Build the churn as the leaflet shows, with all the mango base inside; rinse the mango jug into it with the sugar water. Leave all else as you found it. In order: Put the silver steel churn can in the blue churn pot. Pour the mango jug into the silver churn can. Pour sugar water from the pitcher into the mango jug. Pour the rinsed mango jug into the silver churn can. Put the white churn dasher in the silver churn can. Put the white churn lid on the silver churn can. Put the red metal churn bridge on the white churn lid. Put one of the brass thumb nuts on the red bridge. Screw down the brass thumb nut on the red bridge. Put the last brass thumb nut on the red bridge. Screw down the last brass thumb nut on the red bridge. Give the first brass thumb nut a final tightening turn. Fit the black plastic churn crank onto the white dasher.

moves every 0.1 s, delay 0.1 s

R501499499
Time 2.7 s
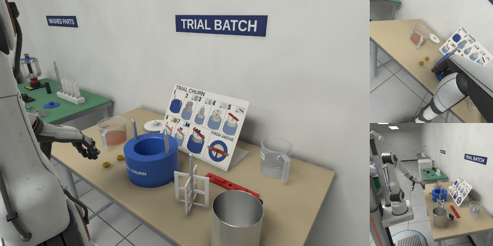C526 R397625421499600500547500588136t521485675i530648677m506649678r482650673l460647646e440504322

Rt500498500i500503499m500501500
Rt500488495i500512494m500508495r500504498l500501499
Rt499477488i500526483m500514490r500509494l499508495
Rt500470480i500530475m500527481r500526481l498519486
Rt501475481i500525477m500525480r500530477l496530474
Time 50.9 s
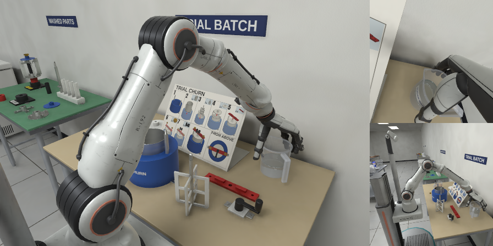C526 R584640461500600500591500541136t521486676i530647677m505647678r482647672l461646646e493522381

hold
R500500499
Rt500508501i500494501m500496500r500494500l500496502
hold
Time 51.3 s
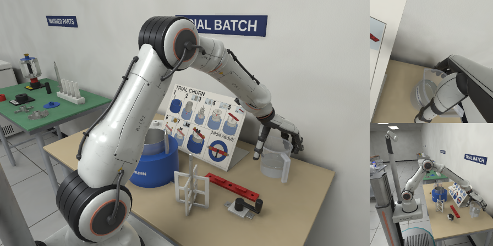C526 R584640461500600500591500541136t521486676i530647678m505647678r482647672l461646646e493523381

Rt500501500i500494500m500496499r500494500l500499501
Ri500497500m500496500r500494500l500502499
Rt500496500i500497500m500495500r500494500
Ri500496500m500494500r500494500l500497501
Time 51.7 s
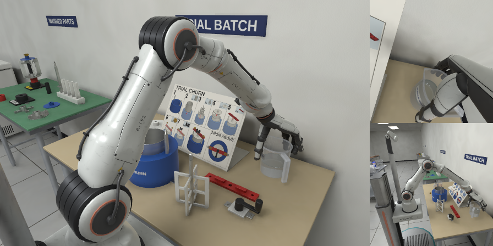C526 R584641461500600500591500541130t521489676i530639678m505642678r482639672l461643648e493523381

Rm500495500r500494500l500496502
Ri500497500m500495500r500494500l500495503
Ri500496500m500495500r500494500l499494503
Rm500495500r500494500l499496502
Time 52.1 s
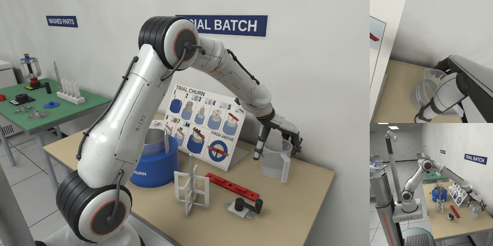C526 R584640461500600500591500541126t522487676i530635678m506635678r482631672l461637651e493523381

Ri500496500m500495500r500494500l500499501
Ri500496500m500495500r500494500l500498501
Rm500495500r500494500l500497501
Ri500496500m500495500r500494500l500499500
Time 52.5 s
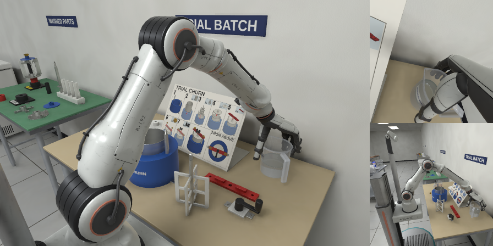C526 R584640461500600500591500541121t522487676i530629678m506629678r482624672l461633653e493523381

Ri500496500m500501500r500499500l500497501
Rm500501500l500494502
Ri500496500l500489502
Ri500496500l500492501
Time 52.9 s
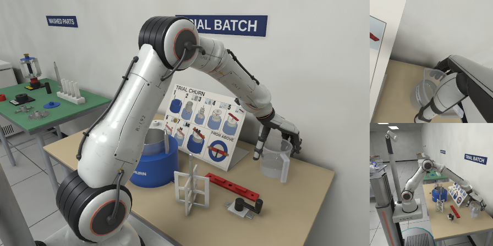C526 R584640461500600500591500541119t522486676i529625678m506629678r482622672l460627655e493523381

Rl500496500
Rt499513503i500497500m500497500r500498500l500504500
Rt500526505i500490500m500494500r500497500
Rt500537505i500484499m500490499r500496500
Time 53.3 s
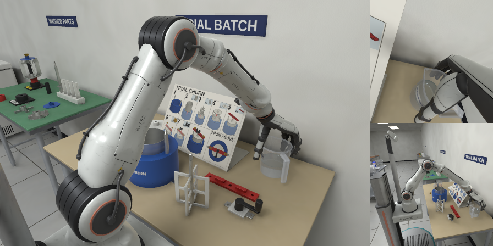C526 R584640461500600500591500541115t522490677i529624678m506628678r482622672l460624655e493522381

Rt500531504i500482499m500490499r501494500
Ri500480499m501488499l500499500
Rt499525502
hold
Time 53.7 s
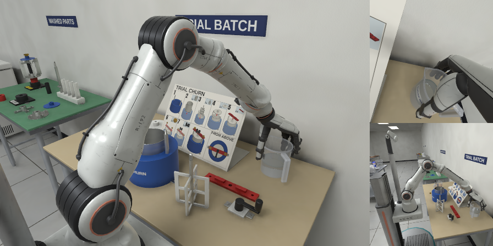C526 R584640461501600500591499541107t523499679i530625678m506629678r482623672l461624655e493522381

Rt498524502
R499495499
R499484499
R500472500500499500500
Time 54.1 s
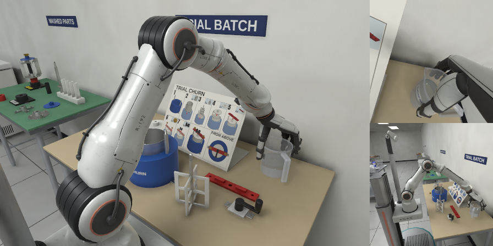C526 R584640461500600500591500541104t522502679i530625678m506629678r482624673l461624655e492522380

R501463500500496500500
R500457499500493500500
R500450500500490500500
R500446500500489500500
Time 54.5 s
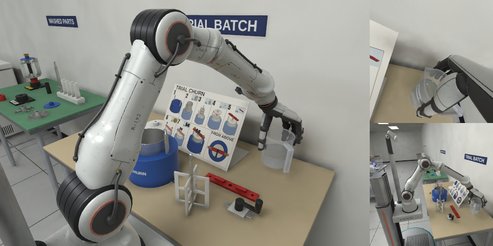C526 R584624461500600500588500548104t522502679i530625678m506629678r482623673l461624655e488517375

R499445500500488501500
R495445500500487501500
R488446501500487500500
R478451502500487500500
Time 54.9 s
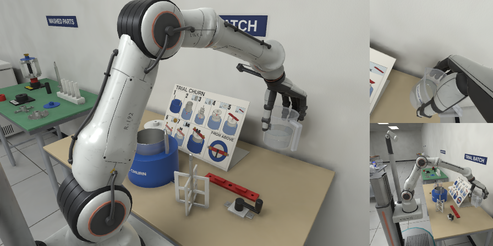C526 R583601461500600500577500564104t522502679i530625678m506629678r482624673l461624655e484513369

R466459504500487500500
R456471505500488501500
R450484505500491501500
R448492506500493501500
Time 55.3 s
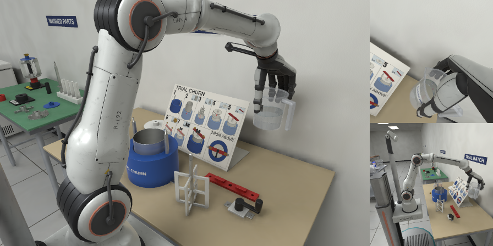C526 R566586464501600500564500577104t522502679i530625678m506629678r482624673l461624655e474508362

R447496506500493501500t500521502i498479499m500487499
R446497506500493501500
R446498506500493501500
R447498507500493501500
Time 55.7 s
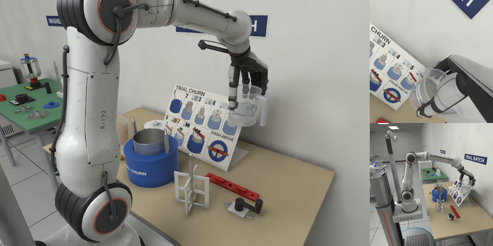C526 R543585467501600500555499583104t522502679i530625678m506629679r482623673l461624655e464505355

R446498508499493501500
R446498510499493501500
R448498511500493501500
R449498513500492501500
